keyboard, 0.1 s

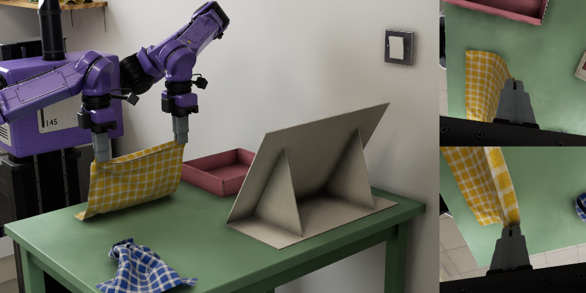R -298 505 1646, 1 100 1, 54 0 -84, 2. L -115 506 1784, 0 100 1, 63 1 -77, 2. Base. Camera 685, -1 28 96, 100 3 0

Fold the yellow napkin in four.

R> d6 f7 s8 q1 x2 L> d6 f7 s8 x2
